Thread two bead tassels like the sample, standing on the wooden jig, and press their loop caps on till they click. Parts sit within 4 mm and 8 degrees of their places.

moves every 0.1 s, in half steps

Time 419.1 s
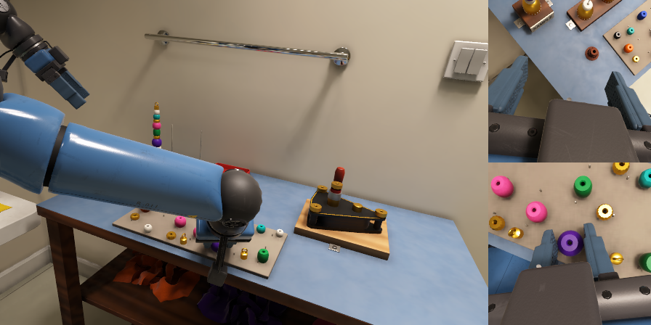C521 R494594378491577564599500515030e433514314 L403543439560577522535500406094e336514354

hold
hold
hold
R496488505
R492476516500504500500
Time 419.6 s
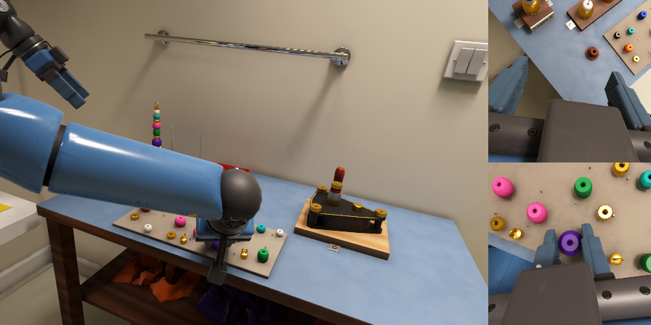C521 R494593379491577564599500514029e432514314 L403543439560577522535500406094e336514354

R481462536500508500500
R471452556500512500500
R463446569500514500500
R461444575501516502500
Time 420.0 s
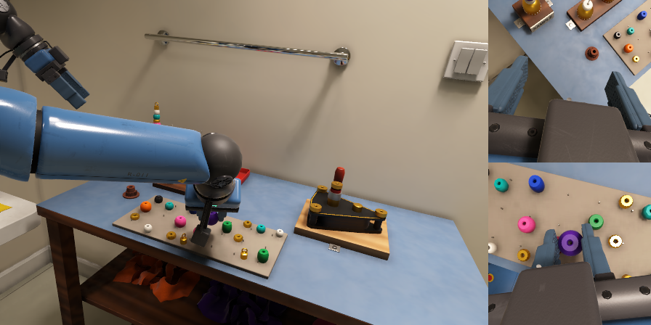C521 R488583390497577563600500506029e428514309 L403543439560577522535500406094e336514354

R458446578503518500500
R459448579503518500500
R459450579501518502500
R459450579500518500500
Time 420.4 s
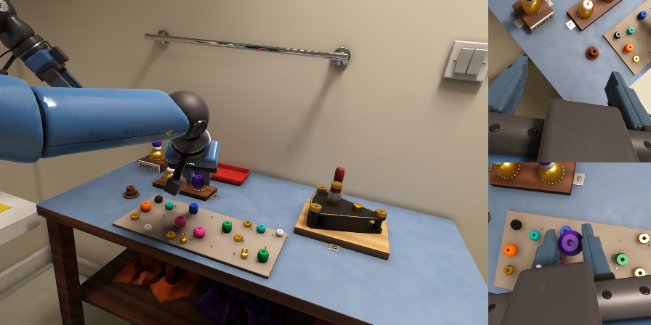C521 R479572407505577564600500492029e430514306 L403543439560577522535500406094e336514354

R459448579500518500500
R459448579501518502500
R459450579501518502500
R459450579501518502500
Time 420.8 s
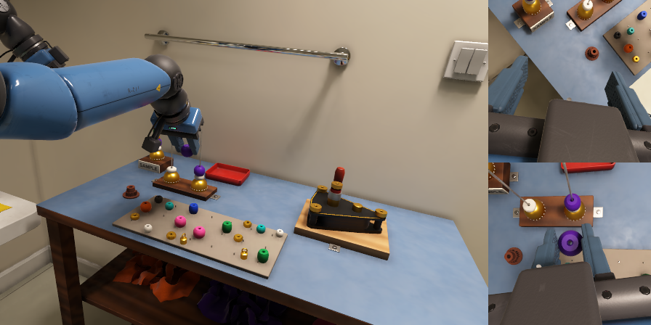C521 R470561425514577563598500478029e436514312 L403543439560577522535500406094e336514354

R459450579501516502500
R459454579500516500500
R459460577500514500500
R462466570500512500500
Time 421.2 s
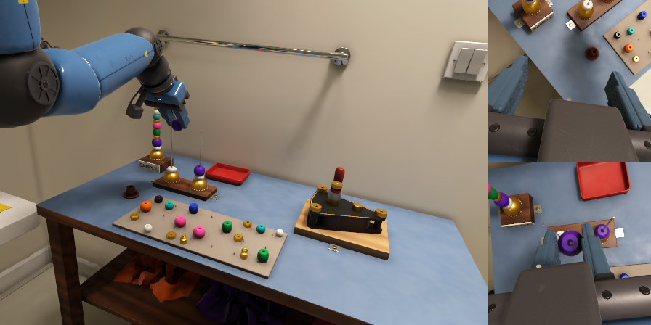C521 R461551443522577561594500467029e439514328 L403543439560577523535500406094e336514354

R473478552
R484490532500502500500
R492496513
hold
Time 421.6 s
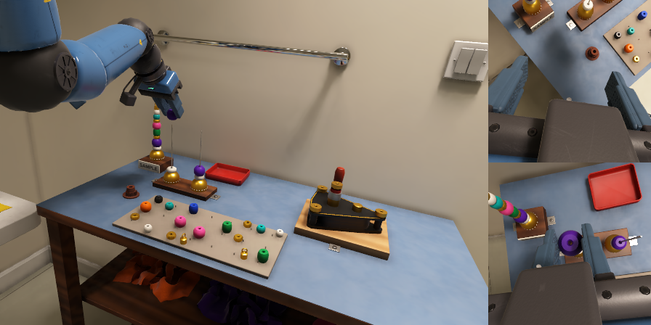C521 R456548451524577560593499463029e438512337 L403543439560577522535500406094e336514354

hold
hold
R500510500
R500520500
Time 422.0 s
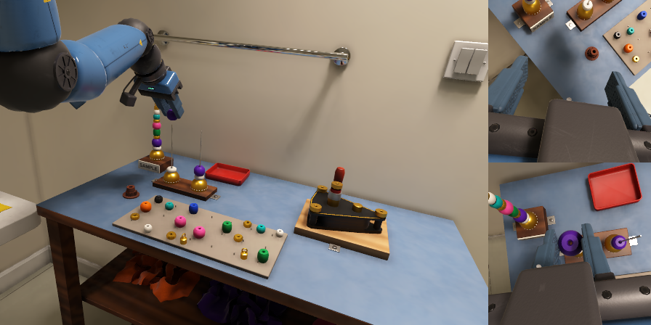C521 R456548451524577560593500464029e438512336 L403543439560577522535500406094e336514354

R500522497
R500528497
R500546500
R500564500
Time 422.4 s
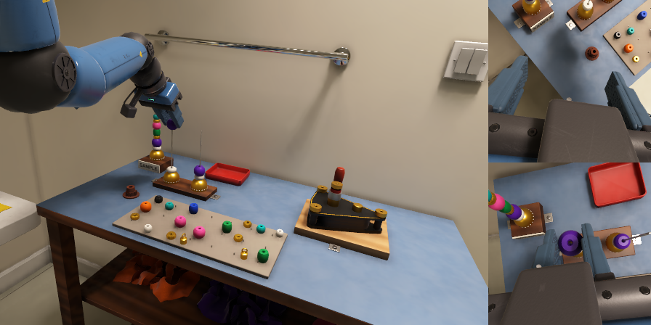C521 R456556451524577560593499464029e438512336 L403543439560577522535500406094e336514354

R500578500
R499584498
R499580498
R499572498
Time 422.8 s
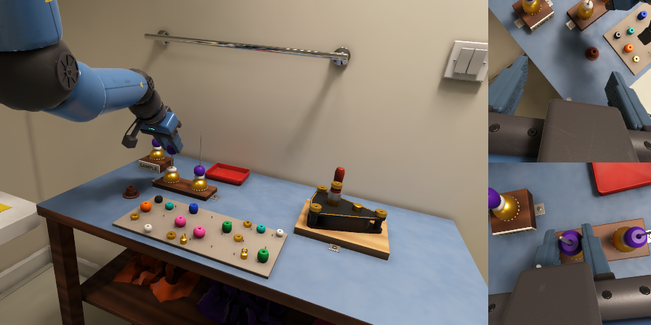C521 R456574451524577560593499463029e439512337 L403543439560577522535500406094e336514354

R500552500
R500530500
R499514498
R499506498500502503511
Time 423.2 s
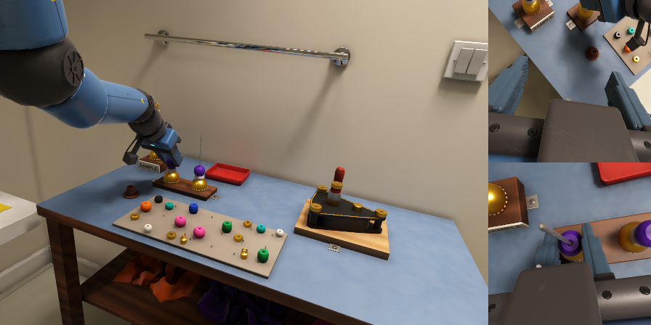C521 R456582451524577560593500464029e439511340 L403543439560577522535500406094e336514354

R500502500
R500500500500500500500
hold
hold
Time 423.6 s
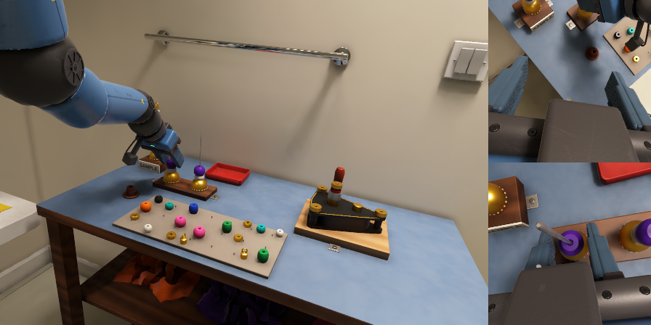C521 R456583451523577560593500463040e439511340 L403543439560577522535500406094e336514354

hold
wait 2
R496500488
R490500470
R483500443
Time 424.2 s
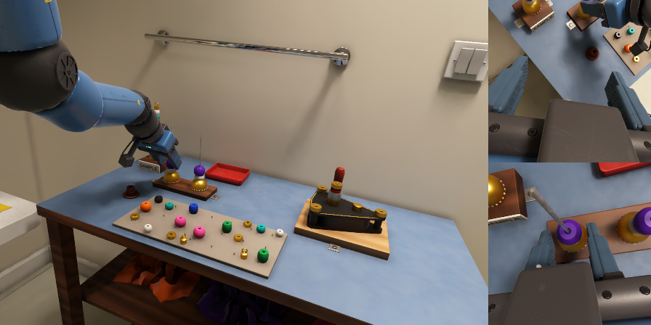C521 R455583446523577560593500463040e438512337 L403543439560577522535500406094e336514354

R477502420
R479506404
R485508397500500500490
R487512398
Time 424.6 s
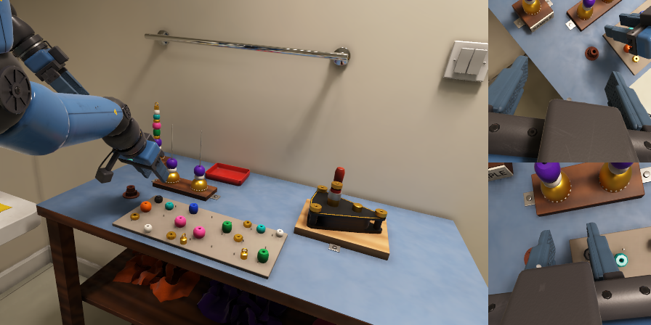C521 R451584425523577559593500463040e437514316 L403543439560577522535500406094e337514354

R486514399
R484514403
R484512413
R488508437
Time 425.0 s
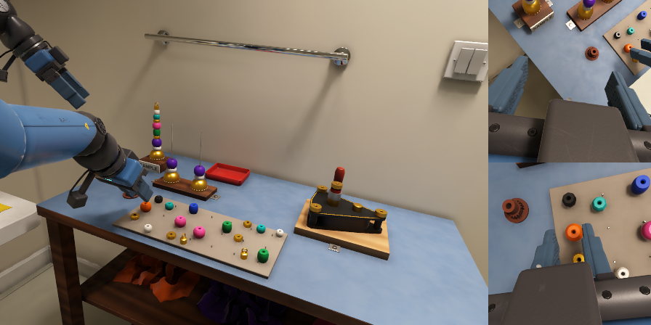C521 R447587404523577559593500463030e439512297 L403543439560577522535500406094e336514354

R493506463
R495504484
R499502496
hold
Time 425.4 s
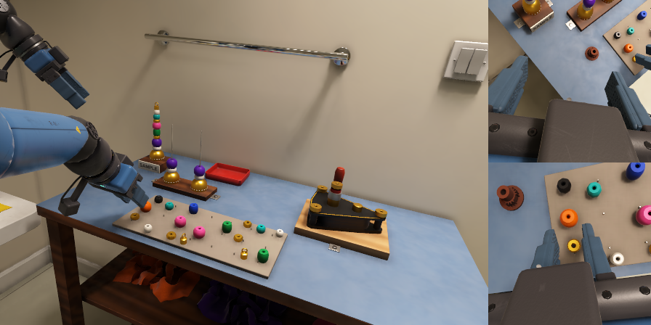C521 R447587401523577560593500463030e440511292 L403543439560577522535500406094e336514354

hold
R500514500
R500528500
R500532500
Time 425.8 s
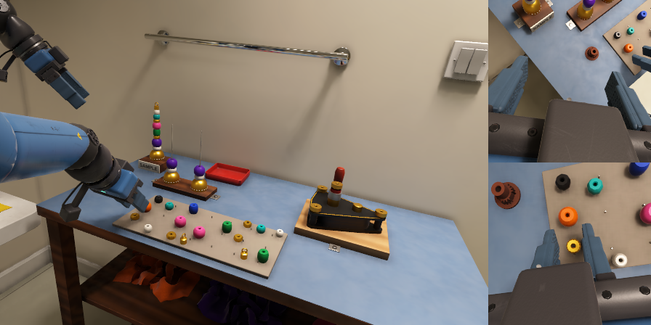C521 R447591401523577560593500463030e440512294 L403543439560577522535500406094e336514354

R500532500
R500520500
R500508500
hold
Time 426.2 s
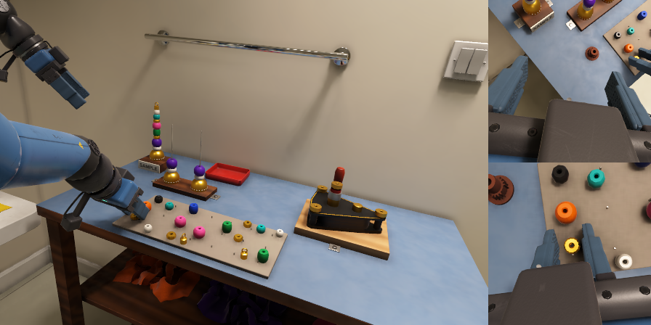C521 R447595401523577560593500463030e439512296 L403543439560577522535500406094e336514354

hold
R500500500502500499470
R500500500
hold
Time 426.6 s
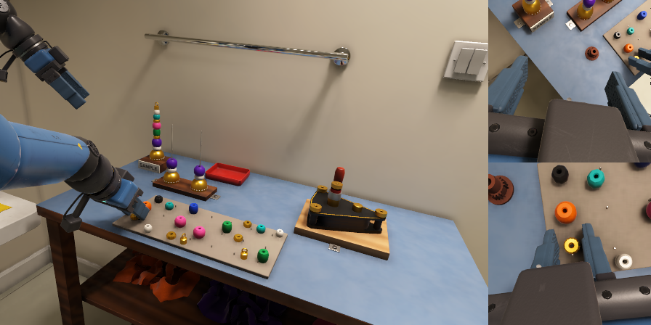C521 R447595401524576560593500463027e439512296 L403543439560577522535500406094e336514354

hold
hold
hold
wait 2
R501488502
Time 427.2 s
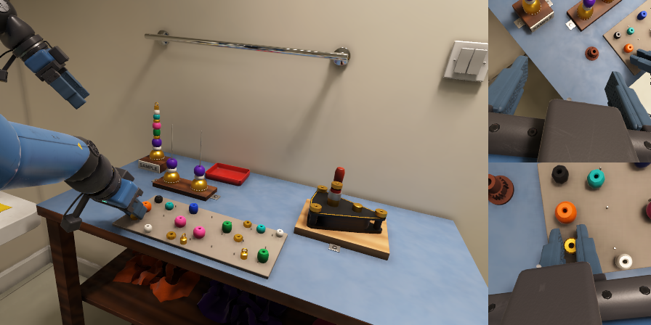C521 R447595401524576560593500463018e439512296 L403543439560577522535500406094e336514354

R505472506
R514452519
R525436534
R534428547
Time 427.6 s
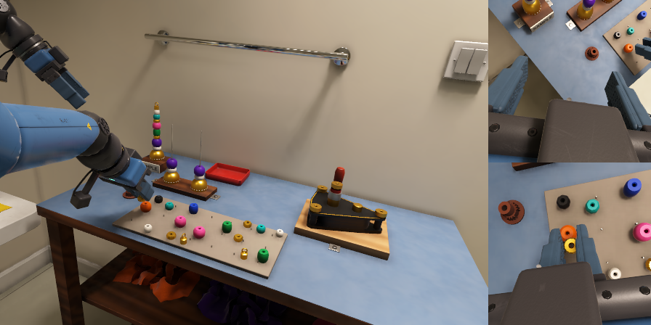C521 R451584407524576560593500463018e438512295 L403543439560577522535500406094e336514354

R540426555
R544430560
R545432561
R548432562
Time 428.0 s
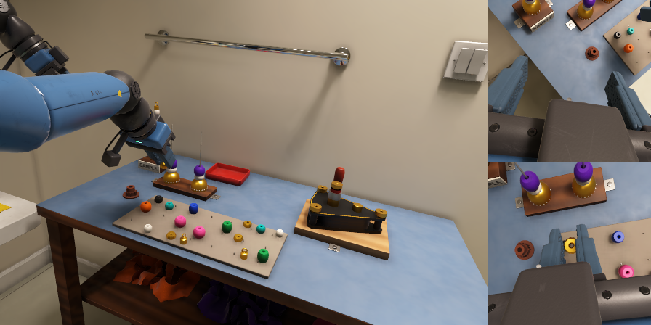C521 R460568420524576560593500463018e436514304 L403543439560577522535500406094e336514354

R548434562
R547436565
R547438565
R546446563
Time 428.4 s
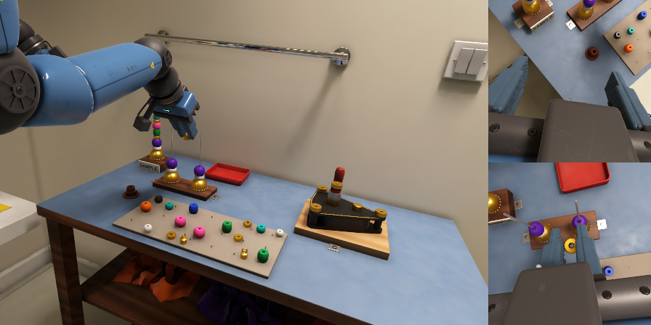C521 R471554434524576560593500463018e438514319 L403543439560577522535500406094e336514354

R542456558
R532472544
R520486527
R511494512
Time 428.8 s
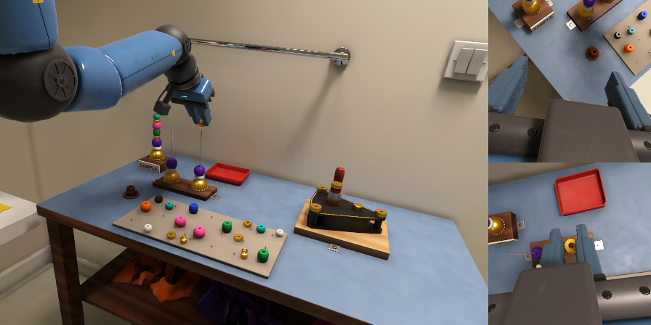C521 R477549443524576560593500463018e442513331 L403543439560577522535500406094e336514354

hold
R499500498500500500500
hold
hold
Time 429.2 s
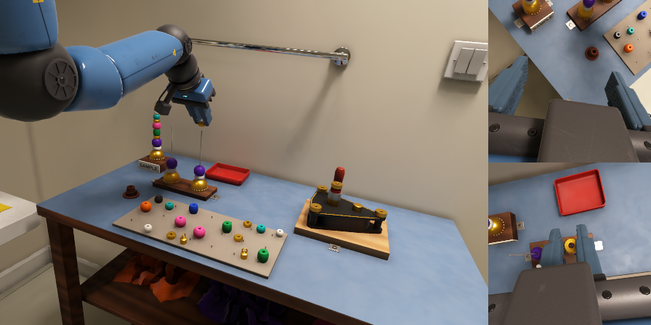C521 R477549443524576560593500463018e442513331 L403543439560577522535500406094e336514354

R500508500
R500518500
R499524498
R499530498
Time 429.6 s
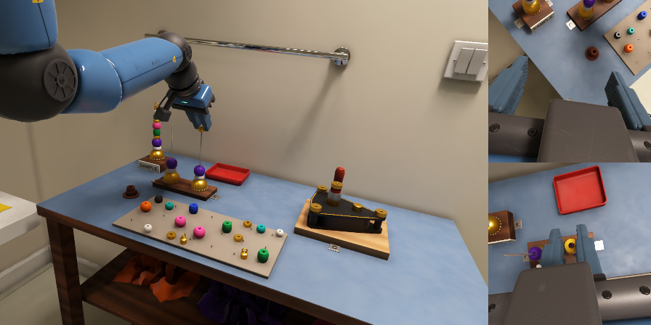C521 R477553443524576560593500463018e442513331 L403543439560577522535500406094e336514354

R499552498
R500574500
R500584500
R500580500
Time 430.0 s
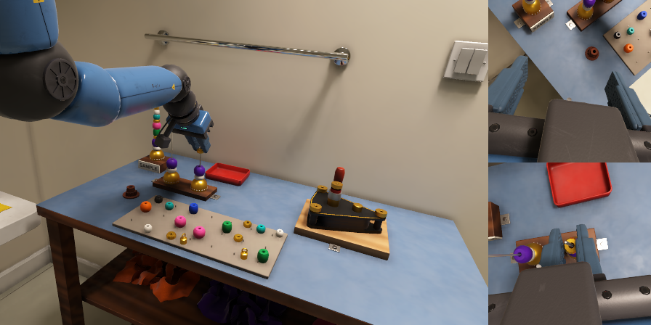C521 R477570443524577560593500463018e442513331 L403543439560577522535500406094e336514354

R499560498
R499536498
R499516498
R500506500500500500512
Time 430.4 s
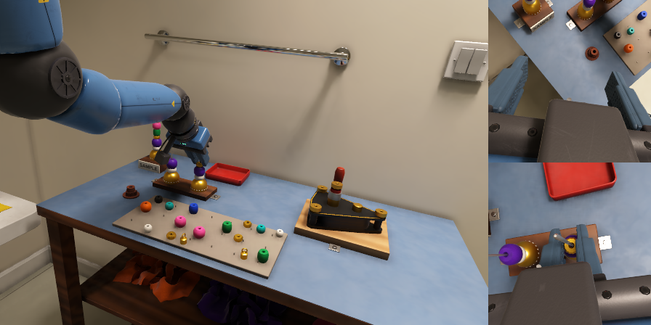C521 R477577443524576560593500463018e442513332 L403543439560577522535500406094e336514354

R500502500
hold
hold
hold
hold
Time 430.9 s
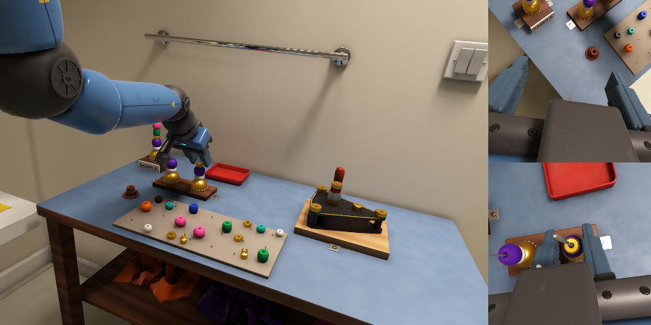C521 R477577443524576560593500463030e442513333 L403543439560577522535500406094e336514354

R497500485
R492500469500498500500
R492502441500494500500
R500506418500488500500
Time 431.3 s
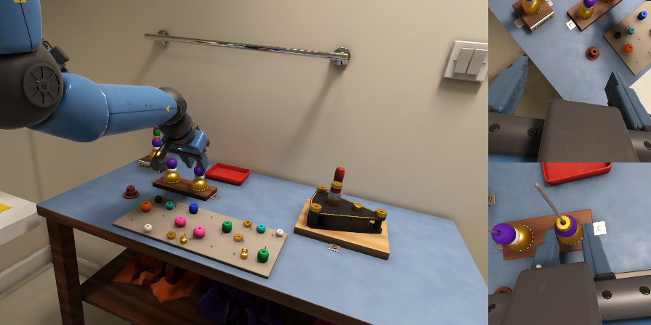C521 R476578433522577560594500466030e440514325 L403543439560577522535500406094e336514354

R521512410498478501500
R544516414500470500500
R561520428500466500500
R572522443499464498500
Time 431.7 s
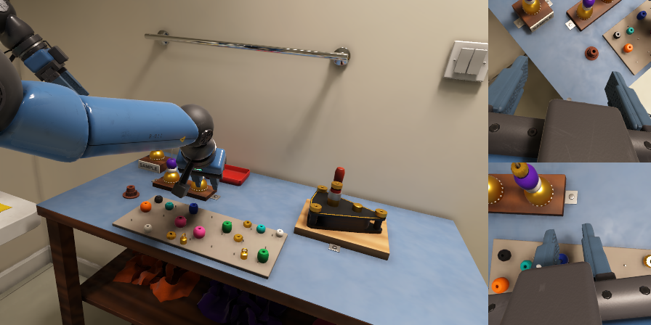C521 R486581415507577564599501489030e437514315 L403542439560577523535500406094e336514354

R577520453499464498500
R578520458500464500500
R575518460500464500500
R569516462499468498500
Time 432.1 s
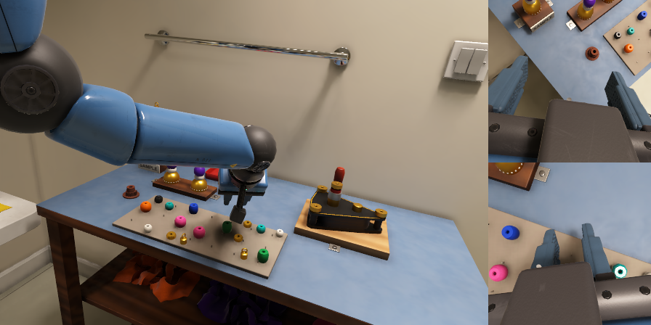C521 R503586406490577563599501515030e447514323 L403543439560577522535500406094e336514354

R550512471499476498500
R531508482499486498500
R511504492499494498500
R502500499
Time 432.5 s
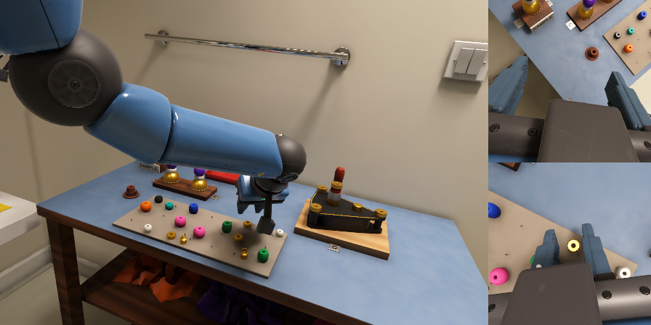C521 R509587402484577562597500525030e455512327 L403543439560577522535500406094e336514354

R500498500500500500500
R500498500
R500502500
R500516500
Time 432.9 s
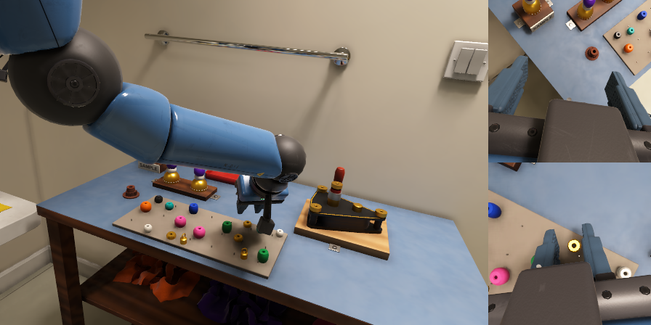C521 R509588402484577562597500525030e456512327 L403543439560577522535500406094e336514354

R500528500
R500532500
R500530500
R500520500
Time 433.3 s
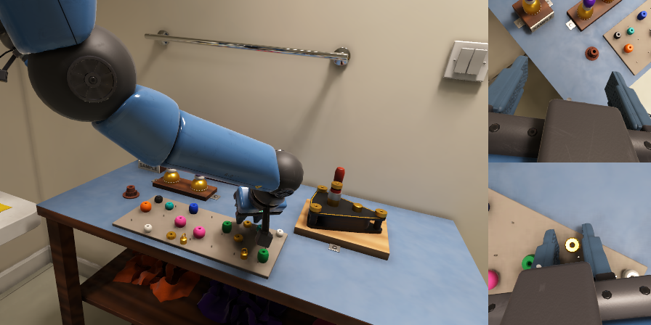C521 R509595402484577562597500525030e459511329 L403543439560577522535500406094e336514354

R500508500
hold
hold
R500500500500500500470
hold
